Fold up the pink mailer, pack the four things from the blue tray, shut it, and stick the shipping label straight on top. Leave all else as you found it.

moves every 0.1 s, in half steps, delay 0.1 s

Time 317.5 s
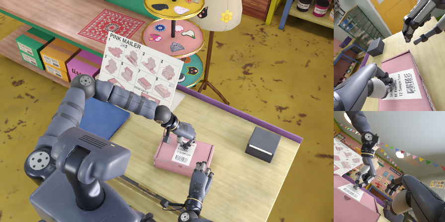C550 R539800429528550582516414548018t515530624i524563625m506563625r490540566l479539559e580768330 L523812464497600500400497497000t514456623i523452625m505452624r490457556l478458551e427733475

R555488477e502464443 L497502497t502489496i499504498m501504498r500499498l500499498
R527494490 L494488490t503483493i498506497m501506496r500499499l500500499
L493484480t503482492i497508496m500507496
L487494468
L487510468l501500501
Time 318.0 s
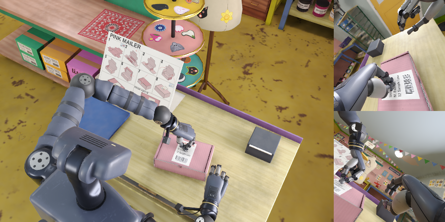C550 R551797425528550582516414548018t515530624i524563625m506563625r490540566l479539559e581760318 L522810461497600500400497497000t515455623i524451625m506451624r490456555l478458550e426732475

R499500498 L494520484
L499520496e509502498
L500512500e504500499
L497502497t502490496i499504498m501504498r499499498l500499499
L496486493t503484493i498507497m501507496r500500499l500500499
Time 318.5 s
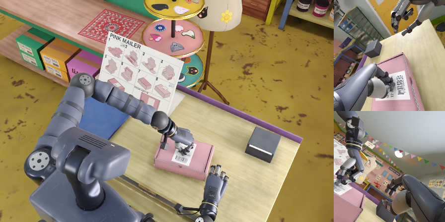C550 R550797424528550582516413548018t515530624i524563625m506563625r490540566l479539559e581761318 L521812457498600500400498497000t514455623i523452624m505451624r490456555l478458551e427731475

L493482480t503482492i498509496m500508495r500501500l500501500
L490494467m499508495l500501501
L489510468t502483492m499508496
L494522484i496509496
L499520498
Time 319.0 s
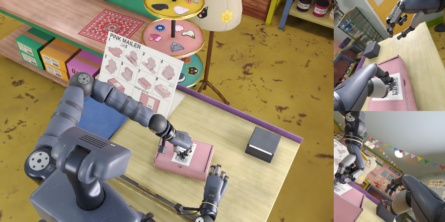C550 R550797424528550582516414548018t515530624i524563625m506563625r490540566l479539559e581761318 L519811451497600500400497497000t515454623i525451625m506451624r490457555l478458550e426731475

L500512502t501491497i497505498m499505498r500499499l500499499
L500512502500500502500t501500499i500500501m499499500r500499498
R501502502 L499512504t501501500i500499501m499499501r500500501l501500501
Lt501500499i501499501m499498501r500501503l501501503
Lt502491497i500502499m500502499r500502505l501502504
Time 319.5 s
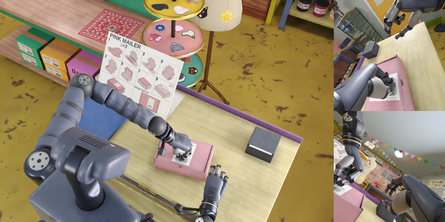C550 R550797424528550582516413548018t515530624i524563625m506563625r490540566l479539559e581761318 L519812451497600500400497498000t514457623i523452625m506450624r490456554l477458550e426732475

Lt503483493i499505497m500506497r500501502l501501502
L492488506t502486495i499503498m500504498r500501502e494482499
L483448510t501501499i500494500m500494500r500501503l501501502e476458498
L466422522t500517501i500481502m501483501r500501504l500501503e449450500
L440430535t500521502i500483501m501486501l500501503e423460502
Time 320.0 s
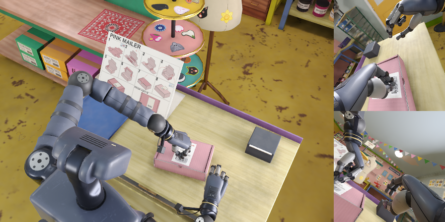C550 R551798425528550582516414548018t515530624i524563625m506563625r490540566l479539559e581761318 L517808452497600500400497497000t515454622i525450625m505449624r490459559l479460553e424728475

L421450546i500485500m501486501r500500502e407478502
L413464553t500509501i499494499r500500502l500500502e397492499
L412470556r500500502e397500493
L412472554r500500502l500500502e398506487
L433478539r500500502e423508487
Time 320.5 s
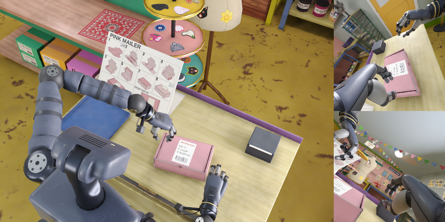C550 R550798425528550582516414548018t515530624i524563625m506563625r490540566l479539559e581761318 L495793466497600500400497497029t515475624i524431625m506431625r490459564l478461558e392723473

L468490519l501500501e467504494
Lr500501501l501500501
hold
hold
L498500500
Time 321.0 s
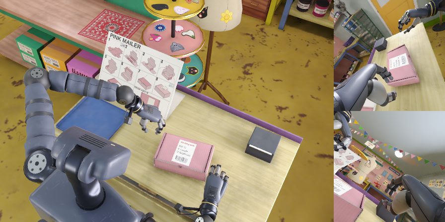C550 R551797425528550582516414548018t515530624i524563625m506563625r490540566l479539559e581760318 L488791470497600500400497498030t515476624i524431625m506431625r490460566l479461559e388723473

hold
hold
hold
hold
hold
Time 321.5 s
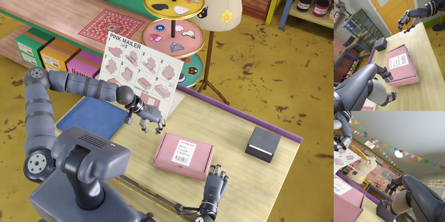C550 R550797425528550582516414548018t515530624i524563625m506563625r490540566l479539559e581760318 L488791470497600500400497498030t515476624i524431625m506431625r490460566l479461559e388723473

hold
hold
hold
hold
hold
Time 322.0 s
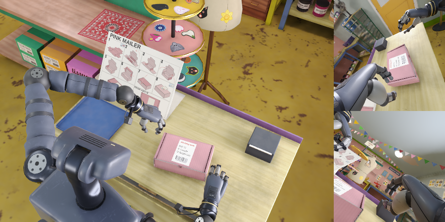C550 R550797425528550582516414548018t515530624i524563625m506563625r490540566l479539559e581760318 L488791470497600500400497497030t515476624i524431625m506431625r490460566l479461559e388723473

hold
hold
hold
hold
hold
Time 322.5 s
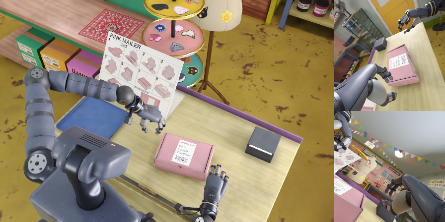C550 R551797425528550582516414548018t515530624i524563625m506563625r490540566l479539559e581760318 L488791470497600500400497498030t515476624i524431625m506431625r490460566l479461559e388723473

done
